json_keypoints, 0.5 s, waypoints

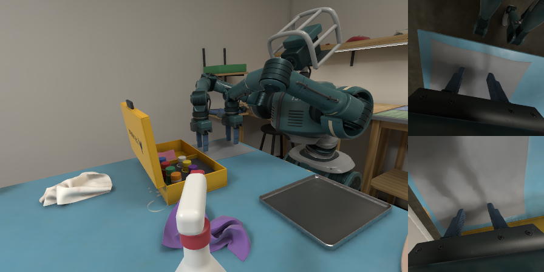R 452 -136 29, 0 0 -100, -3 100 0, 50. L 297 -143 29, 0 0 -100, -3 100 0, 50. Base. Camera 792 668 338, -38 -88 -29, -91 41 -6
{"right": {"points": [452.7, -135.7, 149.2, 453.2, -171.0, 29.2, 451.2, -100.9, 29.1]}, "left": {"points": [297.1, -143.0, 148.6, 296.0, -108.3, 28.5, 298.4, -178.5, 28.7]}, "base": [0.0, 0.0, 0.000]}

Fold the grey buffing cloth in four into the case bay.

{"right": {"points": [452.7, -135.9, 133.6, 453.4, -171.2, 13.6, 451.5, -101.0, 13.5]}, "left": {"points": [296.2, -142.1, 134.8, 295.0, -107.6, 14.7, 297.5, -177.7, 15.0]}}
